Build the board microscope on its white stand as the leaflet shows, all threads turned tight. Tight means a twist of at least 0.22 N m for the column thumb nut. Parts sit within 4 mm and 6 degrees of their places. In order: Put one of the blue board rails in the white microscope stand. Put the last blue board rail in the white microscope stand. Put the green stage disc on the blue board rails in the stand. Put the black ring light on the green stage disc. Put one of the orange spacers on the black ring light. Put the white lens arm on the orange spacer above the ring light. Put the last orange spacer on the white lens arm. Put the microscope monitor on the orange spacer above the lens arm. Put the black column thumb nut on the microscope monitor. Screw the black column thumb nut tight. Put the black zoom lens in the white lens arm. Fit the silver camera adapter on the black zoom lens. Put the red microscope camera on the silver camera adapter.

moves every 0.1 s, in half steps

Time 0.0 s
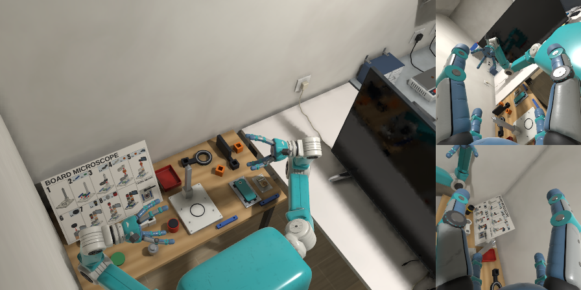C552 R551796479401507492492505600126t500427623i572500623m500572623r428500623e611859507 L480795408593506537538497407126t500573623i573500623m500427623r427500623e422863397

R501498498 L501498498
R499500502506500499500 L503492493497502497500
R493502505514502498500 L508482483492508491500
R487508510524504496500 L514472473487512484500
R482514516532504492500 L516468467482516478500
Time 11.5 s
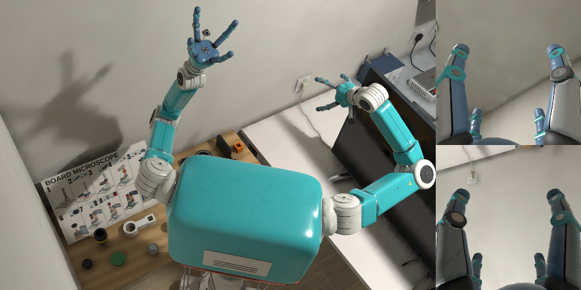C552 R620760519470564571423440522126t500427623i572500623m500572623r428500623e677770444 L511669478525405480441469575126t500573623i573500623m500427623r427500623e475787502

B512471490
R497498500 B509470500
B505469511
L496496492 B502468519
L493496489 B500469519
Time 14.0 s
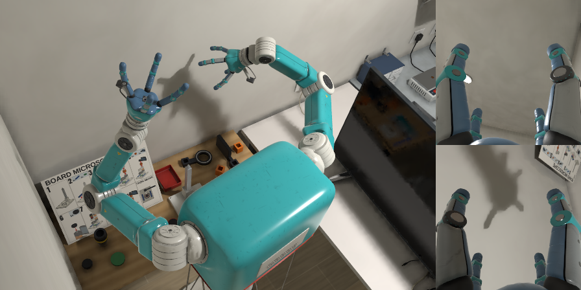C552 R515760542427564524433440456126t500427623i572500623m500572623r428500623e612770536 L476669432531405506405469503126t500573623i573500623m500427623r427500623e434787424

R500498500 L499498502 B501507517
R503498500
R508496496 L507496495
R507494495
hold
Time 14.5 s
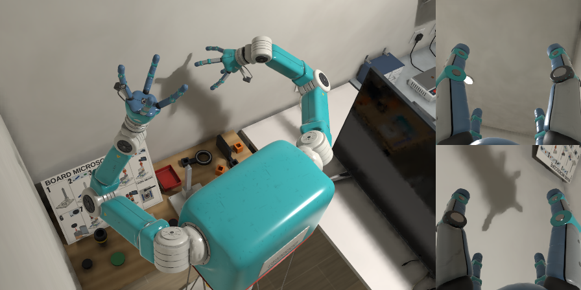C552 R513759542426564522434440455126t500427623i572500623m500572623r428500623e609770538 L475669431531405507405469501126t500573623i573500623m500427623r427500623e433787421

hold
hold
hold
hold
R501492498 L503494497 B500500500
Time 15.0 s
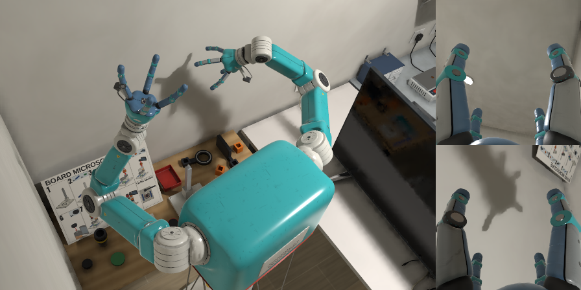C552 R513759542426564522434440455126t500427623i572500623m500572623r428500623e609770538 L475669432531405507405469501126t500573623i573500623m500427623r427500623e434787421

R501480498e503478500 L501480498e502484501
R503464497e506460499 L503462497e502468501
R503450497e506448499 L503452497e502456501
R501448498e503448500 L501448498e499452502
R500450500e503452500 L501452498e499454502
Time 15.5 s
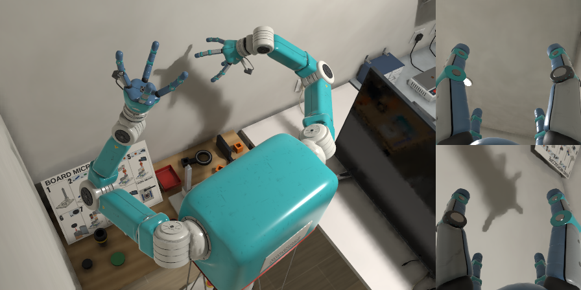C552 R513749542426564522434440455126t500427623i572500623m500572623r428500623e609759538 L475657432531405507405469501126t500573623i573500623m500427623r427500623e434777421

R501460498e503460500 L501460498e502464501
R501472498e507466498 L501472498e506476499
R501486498e507480498 L503486497e504494498
hold
L501498498
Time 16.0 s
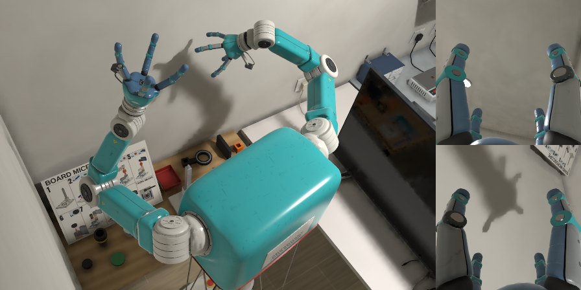C552 R513744542426564522434440455126t500427623i572500623m500572623r428500623e610752538 L475653432531405507405469501126t500573623i573500623m500427623r427500623e434772421

hold
hold
R504514488502498494500t500505500i495500500m500495500r505500500
R508538478504494488500t500512500i488500500m500488500r512500500
R509562466504490483500
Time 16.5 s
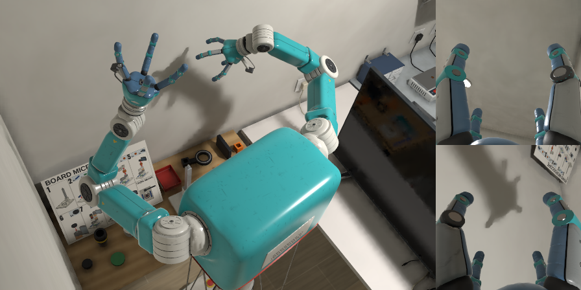C552 R514750539430568521432445452115t500435624i564500624m500564624r436500624e611753538 L475653432531405507405469501126t500573623i573500623m500427623r427500623e434771421

R511578458506488477500t500510499i490500499m500490499r510500499
R512590453506486474500t500507500i490500500m500490500r510500500
R513592452506486474500t500506500i489500500m500489500r511500500
R516592451506486474500t500505500i488500500m500488500r512500500
R519592451506486474500t500505500i489500500m500489500r511500500
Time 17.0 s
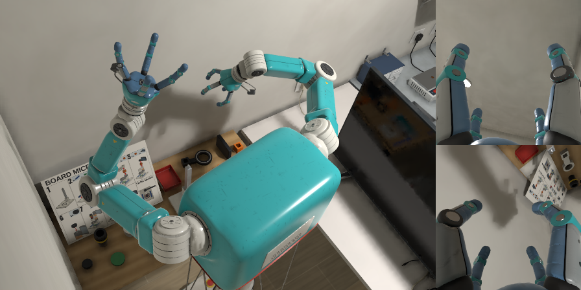C552 R518776526445582518428465440089t500446623i549500623m500549623r451500623e611759537 L475653432531405507405469501126t500573623i573500623m500427623r427500623e434771421

R519592451506486474500t500507500i489500500m500489500r511500500
R519592451506484474500t500508500i488500500m500488500r512500500
R519592451504484475500t500509500i488500500m500488500r512500500
R522592451503486477500t500508500i488500500m500488500r512500500
R523592452504484480500t500511500i495500500m500495500r505500500
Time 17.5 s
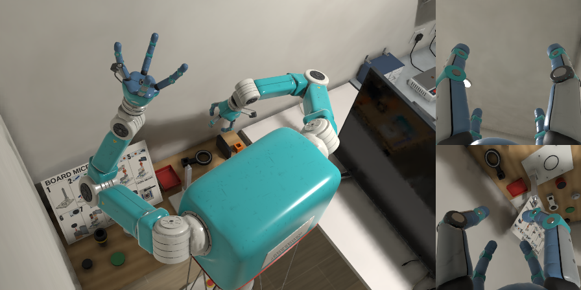C552 R524802513463592515432484429061t500458623i533500623m500533623r467500623e607768536 L475653432531405507405469501126t500573623i573500623m500427623r427500623e434771421

R523592452504484480500t500512500i494500500m500494500r506500500
R523592452501484480500t500512500i496500500m500496500r504500500
R523592452501484480500t500504499i492500498m500492498r508500498
R524592455501484483500t500513495i477500491m500477491r523500491
R525592453500484484500t500504499i495500499m500495499r505500499
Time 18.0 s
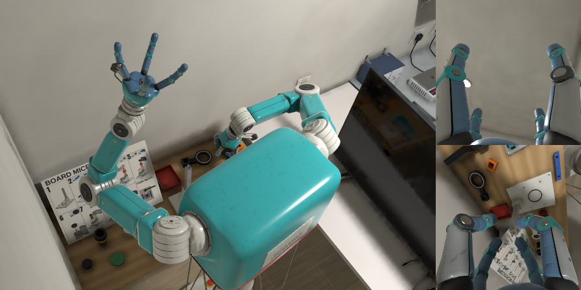C552 R531829500478597511442496419031t500474621i518500620m500518620r482500620e604781532 L475653432531405507405469501126t500573623i573500623m500427623r427500623e434771421

R525592453500484484500t500511497i488500495m500488495r512500495
R526592454500484484500t500497502i512500504m500512504r488500504
R526592454498482486500t500496502
R526594454497482487500i511500504m500511504r489500504
R526594454496482489500
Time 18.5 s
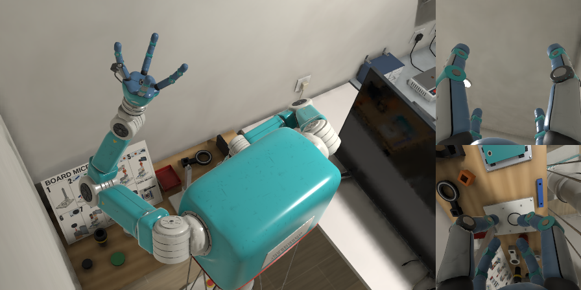C552 R537852489489599508455502411039t500473623i526500623m500526623r474500623e603794526 L475653432531405507405469501126t500573623i573500623m500427623r427500623e434771421

R526592454496482489500
R527592457496484489500
R527592457496484492500
R527590457495482493500
R524584460495484493500
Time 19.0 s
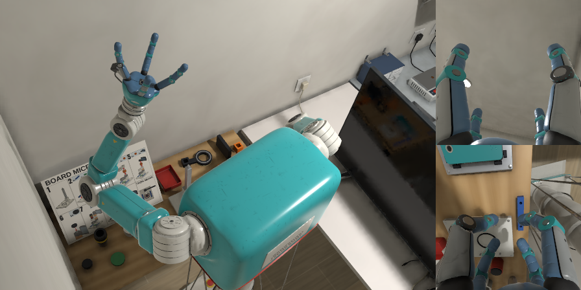C552 R545878477497600502470501404042t500472623i527500623m500527623r473500623e603805517 L475653432531405507405469501126t500573623i573500623m500427623r427500623e434771421

R519564469495488493500
R514540480498492496500
R506518489498496499500
R502504494
R501498498500500500500
hold
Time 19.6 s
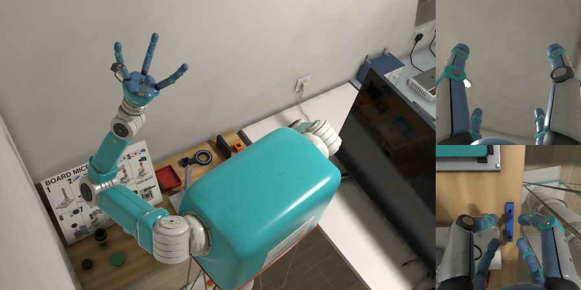C552 R548889472500600500477500403042t500472623i527500623m500527623r473500623e602809513 L475653432531405507405469501126t500573623i573500623m500427623r427500623e434771421

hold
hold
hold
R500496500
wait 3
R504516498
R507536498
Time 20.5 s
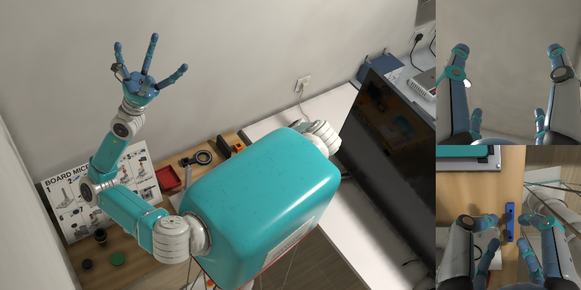C552 R548890472500600500477500403042t500472623i527500623m500527623r473500623e602809512 L475653432531405507405469501126t500573623i573500623m500427623r427500623e434771421

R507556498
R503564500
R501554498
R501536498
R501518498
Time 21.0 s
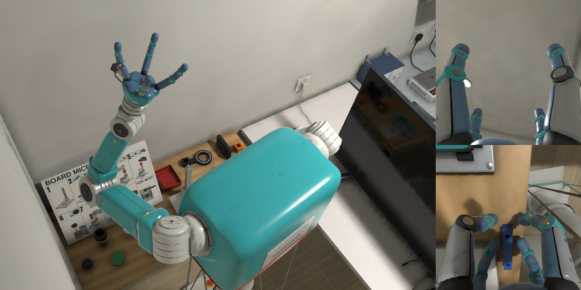C552 R549905472500600500477500403042t500472623i527500623m500527623r473500623e600814507 L475653432531405507405469501126t500573623i573500623m500427623r427500623e434771421

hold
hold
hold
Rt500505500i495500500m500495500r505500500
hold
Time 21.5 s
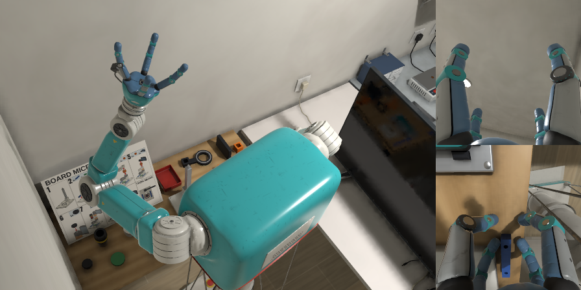C552 R549905472500600500477500403040t500473623i527500623m500527623r473500623e600814506 L475653432531405507405469501126t500573623i573500623m500427623r427500623e434771421

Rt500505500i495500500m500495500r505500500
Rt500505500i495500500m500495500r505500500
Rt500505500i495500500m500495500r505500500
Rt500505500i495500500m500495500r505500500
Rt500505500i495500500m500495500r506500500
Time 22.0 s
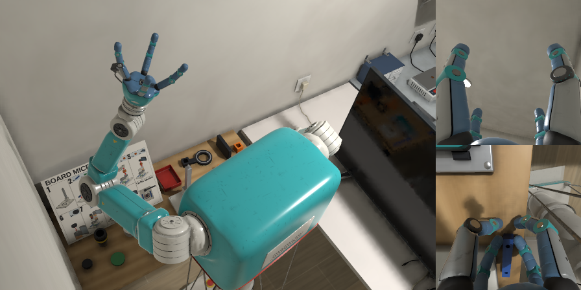C552 R549905472500600500477500403025t500481623i519500623m500520624r480500624e600814506 L475653432531405507405469501126t500573623i573500623m500427623r427500623e434771421

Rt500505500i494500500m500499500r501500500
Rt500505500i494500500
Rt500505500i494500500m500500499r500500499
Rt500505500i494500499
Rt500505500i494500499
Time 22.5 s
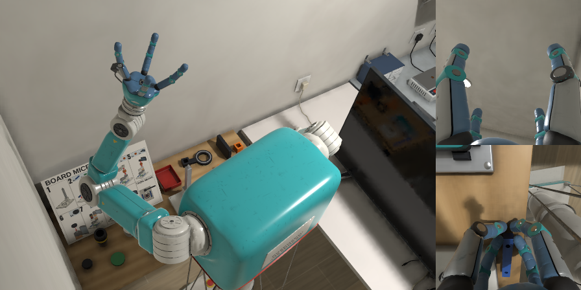C552 R549905472500600500477500403018t500489623i511500623m500520624r480500624e600814506 L475653432531405507405469501126t500573623i573500623m500427623r427500623e434771421

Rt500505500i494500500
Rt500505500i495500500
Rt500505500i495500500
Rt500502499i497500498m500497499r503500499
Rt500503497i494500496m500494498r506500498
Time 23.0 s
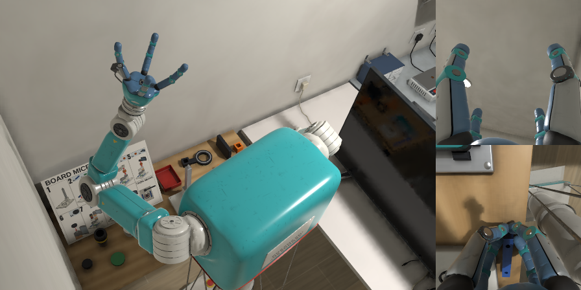C552 R549905472500600500477500403013t500493624i507500624m500520623r481500623e600814506 L475653432531405507405469501126t500573623i573500623m500427623r427500623e434771421

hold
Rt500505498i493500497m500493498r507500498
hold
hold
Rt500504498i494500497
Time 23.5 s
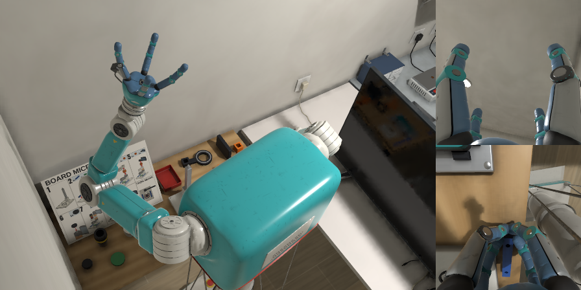C552 R549905472500600500477500403011t500494624i507500624m500518623r482500623e600814506 L475653432531405507405469501126t500573623i573500623m500427623r427500623e434771421

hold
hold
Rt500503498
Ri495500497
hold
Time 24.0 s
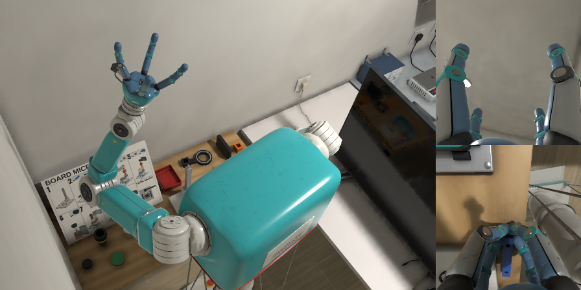C552 R549905472500600500477500403011t500493623i506500624m500518623r482500623e600814506 L475653432531405507405469501126t500573623i573500623m500427623r427500623e434771421

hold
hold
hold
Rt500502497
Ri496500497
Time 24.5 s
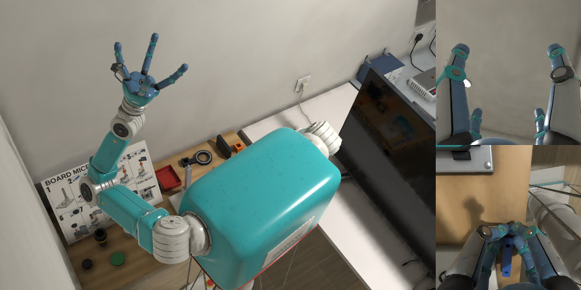C552 R549905472500600500477500403011t500493623i507500623m500518623r482500623e600814506 L475653432531405507405469501126t500573623i573500623m500427623r427500623e434771421

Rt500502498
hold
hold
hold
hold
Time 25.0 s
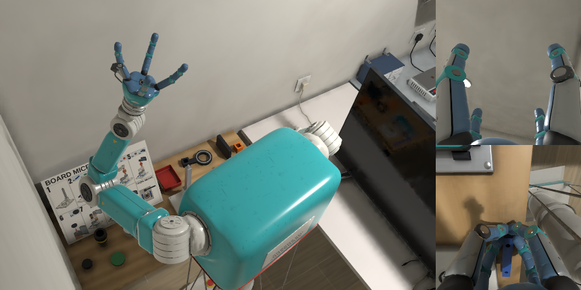C552 R549905472500600500477500403012t500493622i507500623m500518623r482500623e600814506 L475653432531405507405469501126t500573623i573500623m500427623r427500623e434771421

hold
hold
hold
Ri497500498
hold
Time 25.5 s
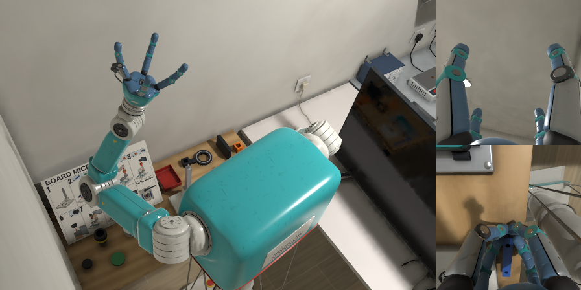C552 R549905472500600500477500403012t500493622i507500623m500518623r482500623e600814506 L475653432531405507405469501126t500573623i573500623m500427623r427500623e434771421

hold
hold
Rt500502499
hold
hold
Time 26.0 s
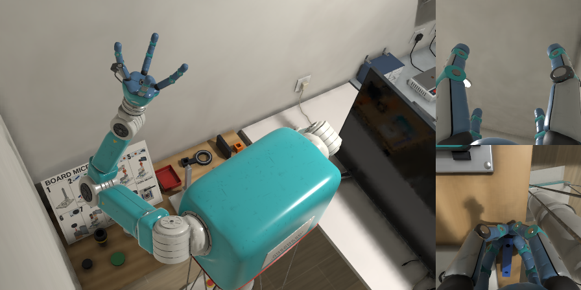C552 R549905472500600500477500403012t500493622i507500622m500518623r482500623e600814506 L475653432531405507405469501126t500573623i573500623m500427623r427500623e434771421

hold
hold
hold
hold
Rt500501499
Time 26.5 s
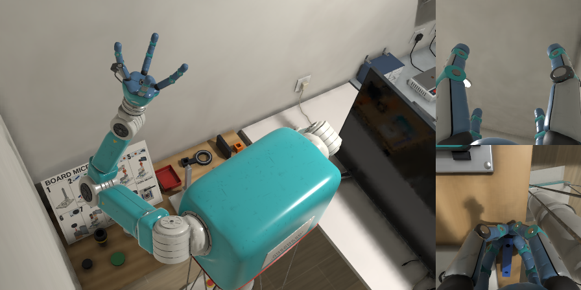C552 R549905472500600500477500403012t500493622i507500622m500518623r482500623e600814506 L475653432531405507405469501126t500573623i573500623m500427623r427500623e434771421

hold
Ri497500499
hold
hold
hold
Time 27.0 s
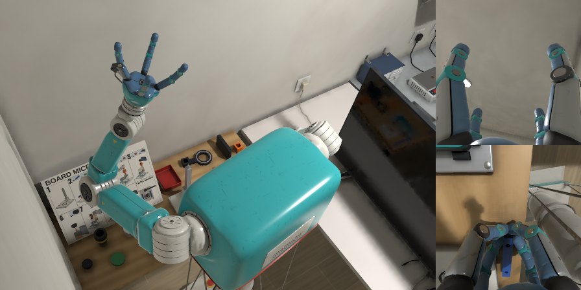C552 R549905472500600500477500403012t500492622i507500623m500518623r482500623e600814506 L475653432531405507405469501126t500573623i573500623m500427623r427500623e434771421

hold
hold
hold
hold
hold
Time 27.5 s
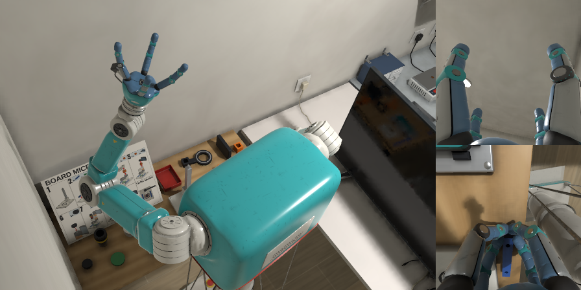C552 R549905472500600500477500403012t500492622i507500623m500518623r482500623e600814506 L475653432531405507405469501126t500573623i573500623m500427623r427500623e434771421

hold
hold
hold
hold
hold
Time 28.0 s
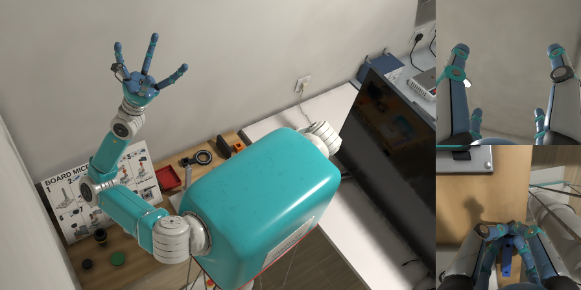C552 R549905472500600500477500403012t500492622i507500623m500518623r482500623e600814506 L475653432531405507405469501126t500573623i573500623m500427623r427500623e434771421

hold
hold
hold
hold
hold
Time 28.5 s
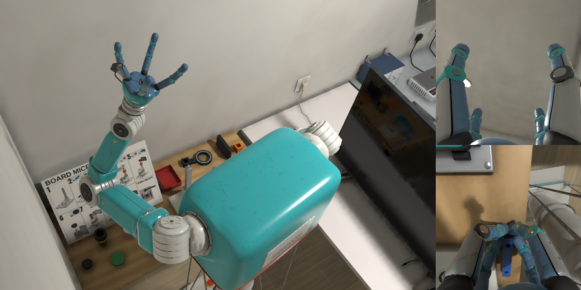C552 R549905472500600500477500403012t500492622i507500623m500518623r482500623e600814506 L475653432531405507405469501126t500573623i573500623m500427623r427500623e434771421

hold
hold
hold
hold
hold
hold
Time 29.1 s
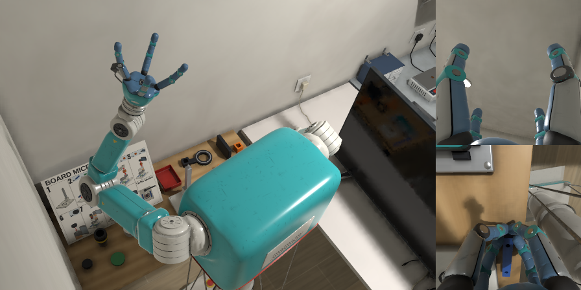C552 R549905472500600500477500403012t500492622i507500623m500518623r482500623e600814506 L475653432531405507405469501126t500573623i573500623m500427623r427500623e434771421

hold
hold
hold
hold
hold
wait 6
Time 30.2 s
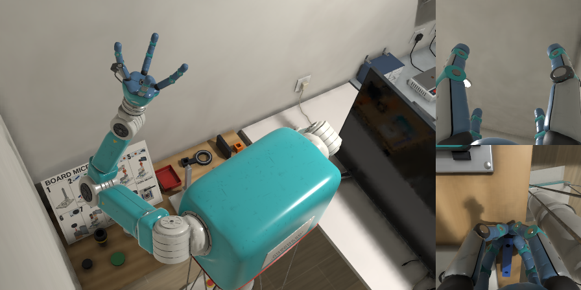C552 R549905472500600500477500403012t500492622i507500623m500518623r482500623e600814506 L475653432531405507405469501126t500573623i573500623m500427623r427500623e434771421

hold
hold
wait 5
R507498503
R515498507
R518498509
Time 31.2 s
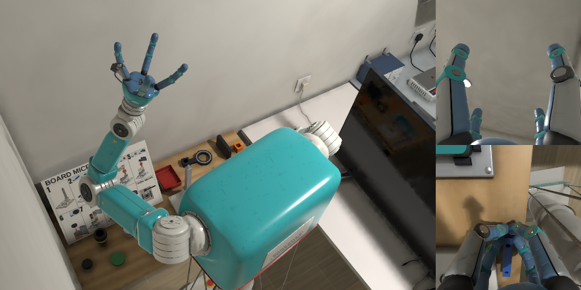C552 R550905473500600500477500403012t500492622i507500623m500518623r482500624e602814507 L475653432531405507405469501126t500573623i573500623m500427623r427500623e434771421

R518498509
R517498508
R515498507
Rt500495500i504500500m500498498r502500498
Rt500484501i516500501m500505499r495500499
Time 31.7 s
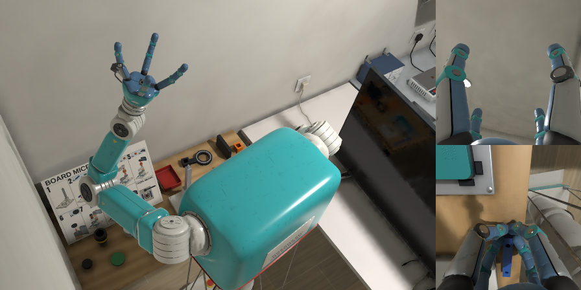C552 R554905475500600500477500403013t500491622i507500623m500518623r482500623e605812508 L475653432531405507405469501126t500573623i573500623m500427623r427500623e434771421

R501498498t500478501i524500501m500509500r491500500
Rm500509500r491500500
Ri513500500
Rt500498500i505500500
Ri501500500
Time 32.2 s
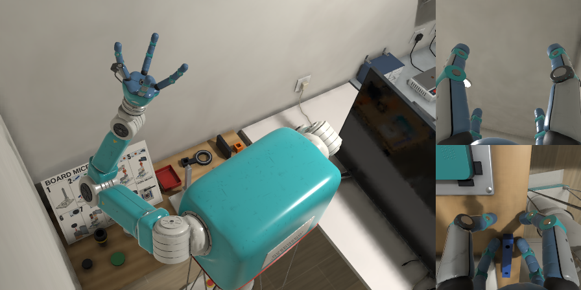C552 R554905475500600500477500403044t500471623i530500624m500528623r472500623e605812508 L475653432531405507405469501126t500573623i573500623m500427623r427500623e434771421

Rt500501500i499500500
Rt500501500
hold
Rt500501500i499500500
hold
R498498499t500501500i499500500
R488498493500502500500
R476498486500504500500
R470498483500506500500
R471500485500506500500
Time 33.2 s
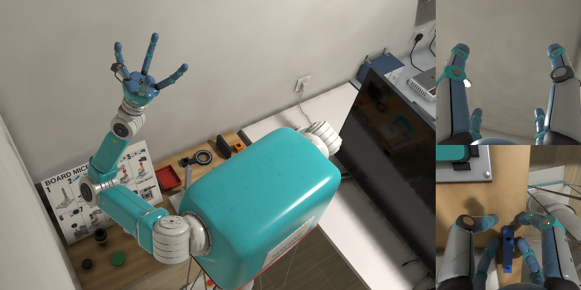C552 R549906473500600500474500403042t500472623i528500623m500528623r472500623e601814506 L475653432531405507405469501126t500573623i573500623m500427623r427500623e434771421

R485500490
hold
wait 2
Rt500504500i495500500m500496500r504500500
Rt500505500i494500500r505500500
Rt500505500i494500500m500496500
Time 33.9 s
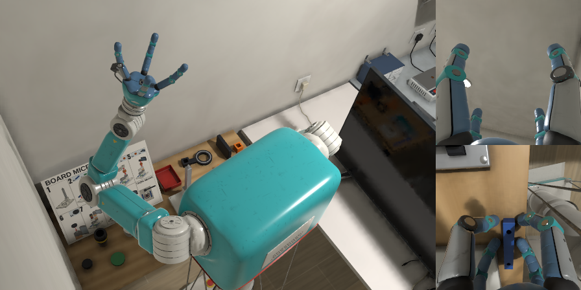C552 R547906472500600500473500404037t500475623i525500624m500526623r474500623e600815505 L475653432531405507405469501126t500573623i573500623m500427623r427500623e434771421

Rt500505500i494500500m500496500r505500500
Rt500505500i494500500m500496500r505500500
Rt500505500i494500499m500496500r505500500
Rt500505500i494500499m500495500r505500500
Rt500499500i499500499r505500500
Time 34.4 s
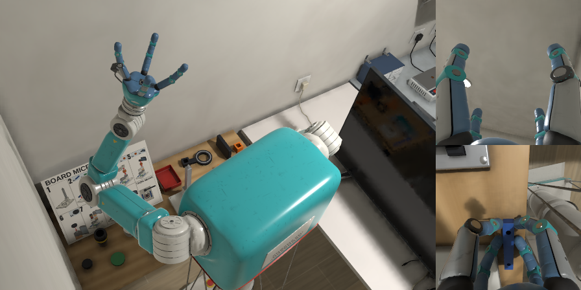C552 R547906472500600500473500404025t500481624i519500624m500520623r481500623e600815505 L475653432531405507405469501126t500573623i573500623m500427623r427500623e434771421

Rt500499500m500495500r501500500
Rt500505498i494500498m500496498r505500498
Rt500510496i487500495m500491496r510500495
Rt500514494i482500491m500485492r516500491
Rm500485492r516500491
